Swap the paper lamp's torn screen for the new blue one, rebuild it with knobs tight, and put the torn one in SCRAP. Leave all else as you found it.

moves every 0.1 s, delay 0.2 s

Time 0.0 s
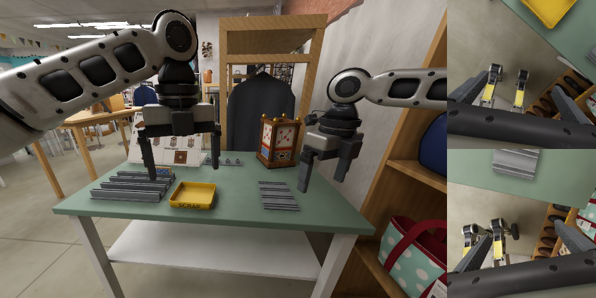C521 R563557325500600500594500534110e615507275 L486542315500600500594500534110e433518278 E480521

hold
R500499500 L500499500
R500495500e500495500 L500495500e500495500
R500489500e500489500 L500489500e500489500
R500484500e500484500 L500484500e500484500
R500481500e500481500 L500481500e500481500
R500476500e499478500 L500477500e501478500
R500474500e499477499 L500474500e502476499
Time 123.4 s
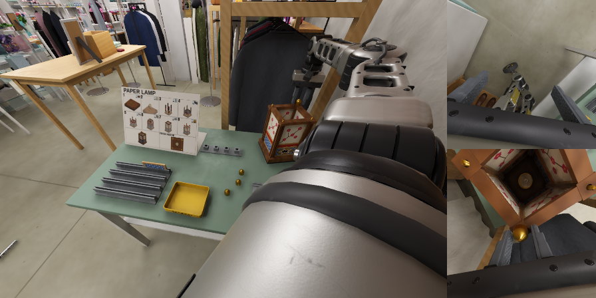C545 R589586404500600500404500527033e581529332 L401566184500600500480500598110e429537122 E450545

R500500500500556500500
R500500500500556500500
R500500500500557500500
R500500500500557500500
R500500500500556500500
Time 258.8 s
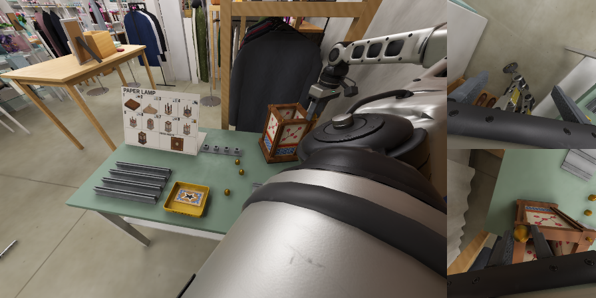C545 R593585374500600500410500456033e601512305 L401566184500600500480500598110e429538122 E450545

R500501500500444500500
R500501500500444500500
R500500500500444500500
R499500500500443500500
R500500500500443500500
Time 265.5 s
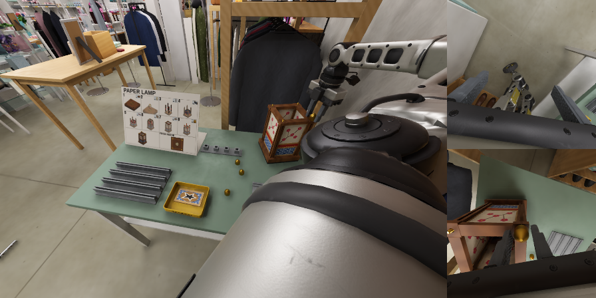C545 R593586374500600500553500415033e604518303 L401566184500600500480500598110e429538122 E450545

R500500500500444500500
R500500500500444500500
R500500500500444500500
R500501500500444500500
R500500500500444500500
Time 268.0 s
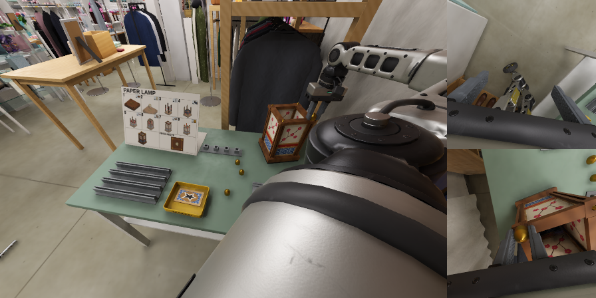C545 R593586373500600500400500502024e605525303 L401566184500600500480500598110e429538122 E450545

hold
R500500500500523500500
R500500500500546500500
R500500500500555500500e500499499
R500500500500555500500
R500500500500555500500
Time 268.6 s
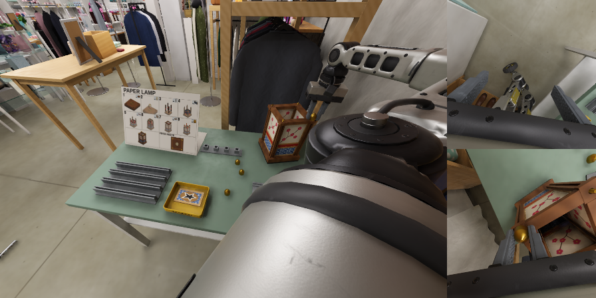C545 R593586374500600500410500544024e605524303 L401566184500600500480500598110e429538122 E450545

R500500500500556500500
R500500500500556500500e500501501
R500501500500555500500
R500501500500555500500
R500501500500556500500
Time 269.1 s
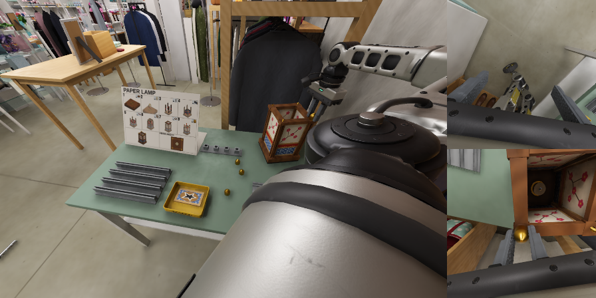C545 R593586374500600500491500600024e605523303 L401566184500600500480500598110e429538122 E450545

R500501500500556500500
R500501500500556500500
R500501500500556500500
R500501500500556500500
R500501500500555500500
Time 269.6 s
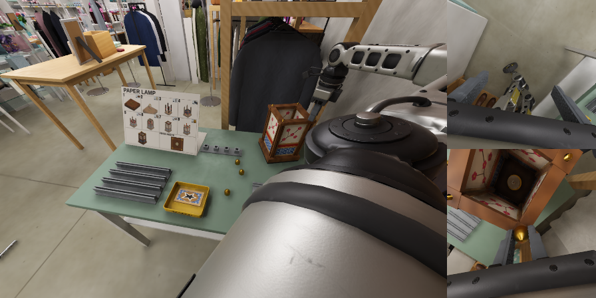C545 R593586374500600500581500559024e605521303 L401566184500600500480500598110e429538122 E450545

R500501500500555500500e500500500
R500501500500556500500
R500501500500556500500
R500501500500555501500
R500501500500555501500
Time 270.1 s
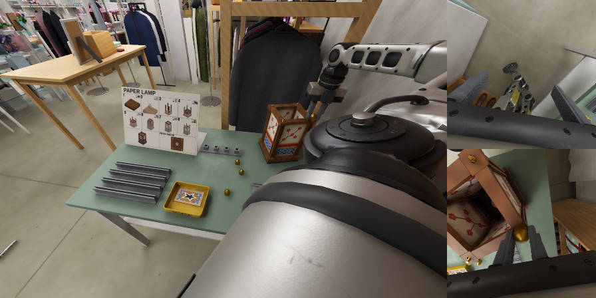C545 R593586374500600500592500461024e604519303 L401566184500600500480500598110e429538122 E450545

R500501500500556500500
R500501500500556500500
R500501500500556500500
R499501500500552500500
R499501500500533500500
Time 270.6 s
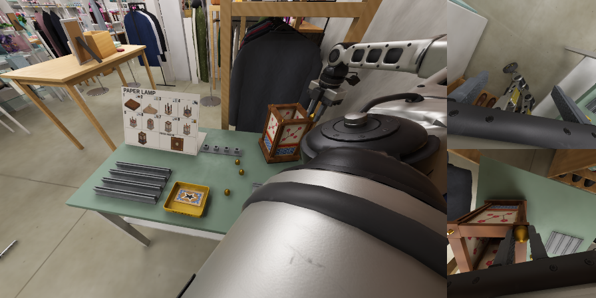C545 R593586374500600500514500401024e603516304 L401566184500600500480500598110e429538122 E450545

hold
hold
hold
R500501500500511501500
R500501500500520501500
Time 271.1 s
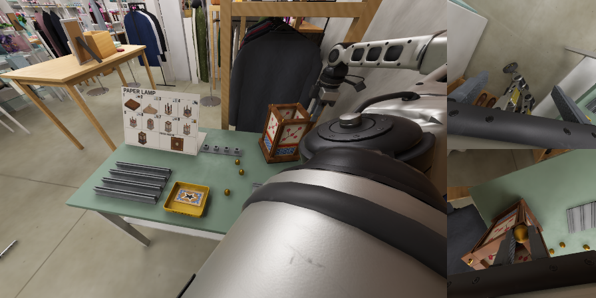C545 R593586374501600500476500403023e603515304 L401566184500600500480500598110e429538122 E450545

R500501500500516500500
hold
hold
hold
R500501500500501500518
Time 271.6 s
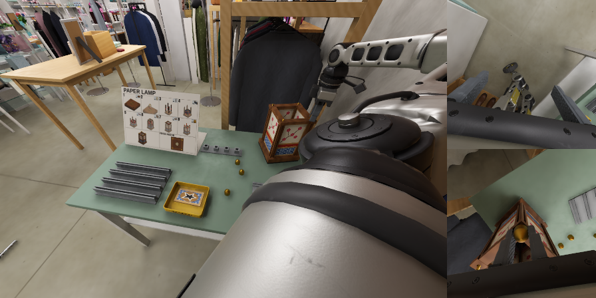C545 R593586374500600500458500409023e603514304 L401566184500600500480500598110e429538122 E450545

hold
hold
hold
R500491500e502503498
R500474500e501497497
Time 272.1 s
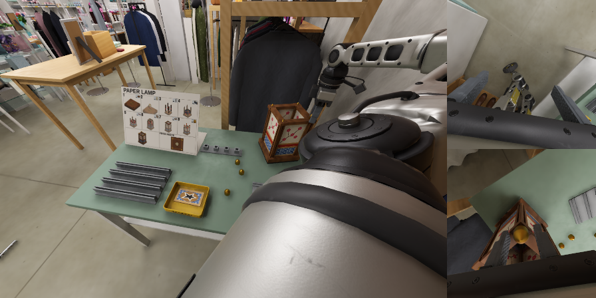C545 R593586373500600500457500410041e603514304 L401566184500600500480500598110e429538122 E450545

R492467496500492500500e501493493
R478474487500476500500
R463486479500461500500
R454496474500451500500
R449504471499445500500
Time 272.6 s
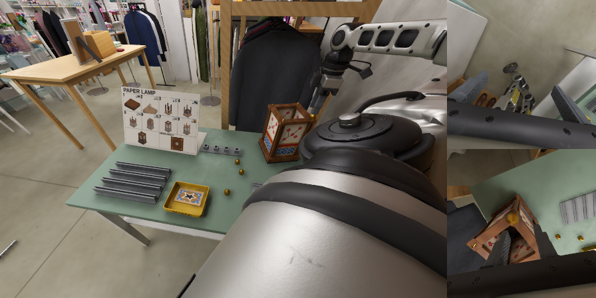C545 R584574369500600501488501401041e604512299 L401566184500600500480500598110e429538122 E450545

R449509471499444500500
R451516472499444500500e501511506
R454524474499444501500
R457533476499444501500
R460540477500444501500
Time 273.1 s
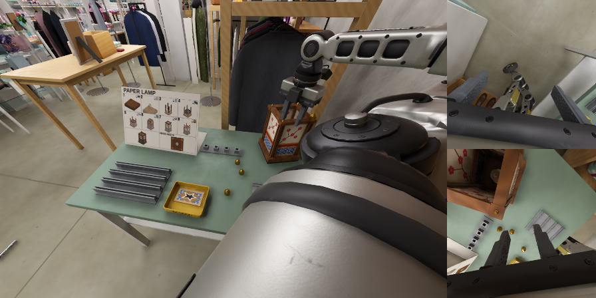C545 R558581354501600500579500438041e605515300 L401566184500600500480500598110e429538122 E450545

R461544478500444501500
R462544478500444500500
R462544478500444500500
R462544478500444500500
R462544478500445500500
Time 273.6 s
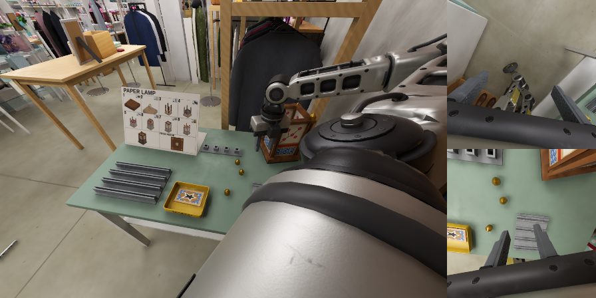C545 R537604342500600500593500538041e598521315 L401566184500600500480500598110e429538122 E450545

R462544478500445500500
R462544478499444501500
R462544479500444501500
R467539481500451500500
R475529485500462500500e469527514
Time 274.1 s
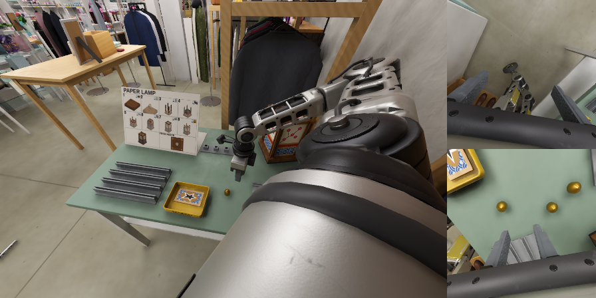C545 R516628330500600500514500599041e580539333 L401566184500600500480500598110e429538122 E450545

R484518491500476500500
R493507497501490501500
hold
hold
R500500500
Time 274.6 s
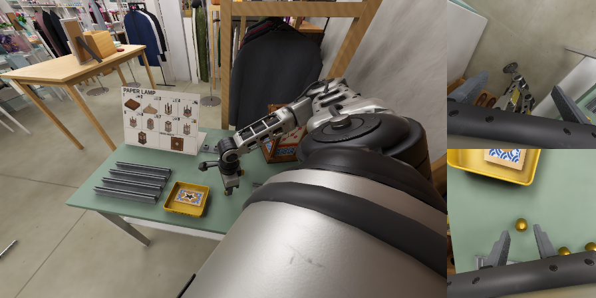C545 R509636326500600500475500597041e571547337 L401566184500600500480500598110e429538122 E450545

R499505500
R499514500
R500520500
R500520500
R500515500
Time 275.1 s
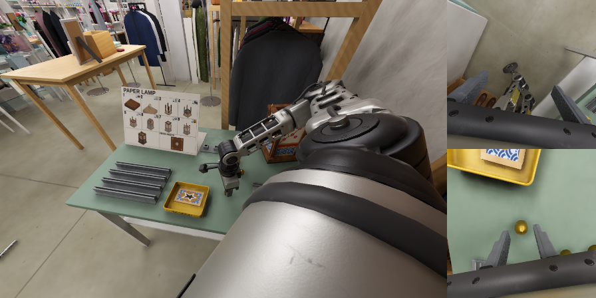C545 R508641326500600500476500597041e570549337 L401566184500600500480500598110e429538122 E450545

hold
hold
hold
R500500501500500500460
hold
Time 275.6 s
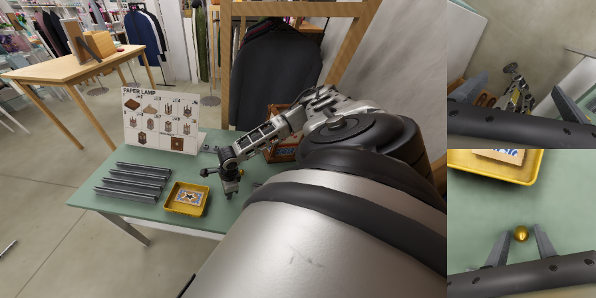C545 R508645326500600500476500597041e568551337 L401566184500600500480500598110e429538122 E450545

R500500500
hold
R500494500
R500485500
R500479500
R500479500
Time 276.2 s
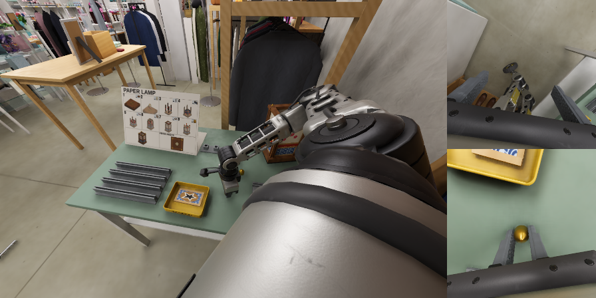C545 R509643326500600500476500597024e569550337 L401566184500600500480500598110e429538122 E450545

R500485500
hold
hold
hold
R509486508500491500500
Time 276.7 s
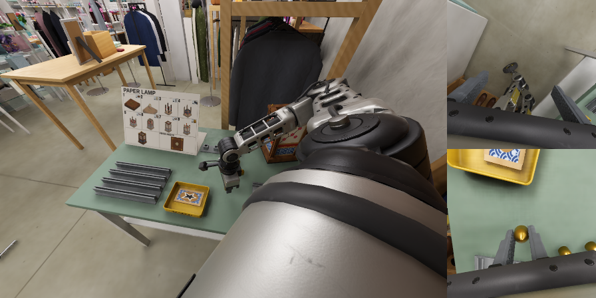C545 R509636326500600500476500597024e571547337 L401566184500600500480500598110e429538122 E450545

R520471517500481500500
R527460523500475500500
R530456525500472499500
R531453526500470499500
R532453527500470500500
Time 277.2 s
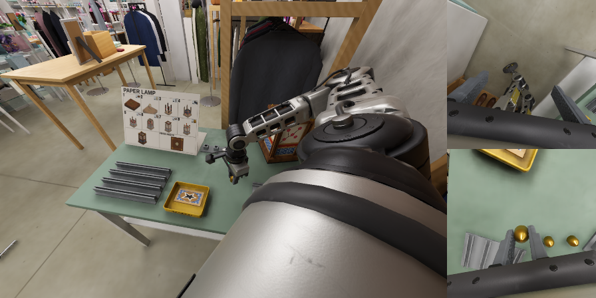C545 R517623333500600500449500586024e584535330 L401566184500600500480500598110e429538122 E450545

R532454527500470500500
R532454527500469500500
R532454527500469500500e518489475
R532454526500470499500e516494478
R532455527500470499500
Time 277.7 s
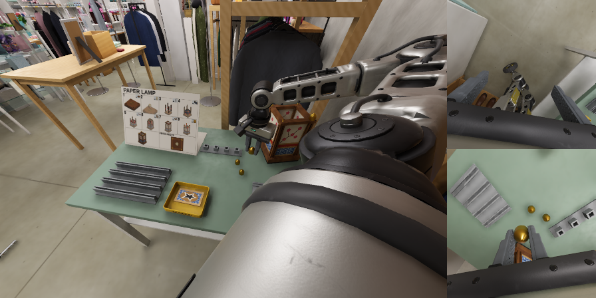C545 R535598348500600500411500546024e598523315 L401566184500600500480500598110e429538122 E450545

R533457528500469499500
R537466531500468500500
R540476534500469500500
R536487530500475500500
R526495522501482499500
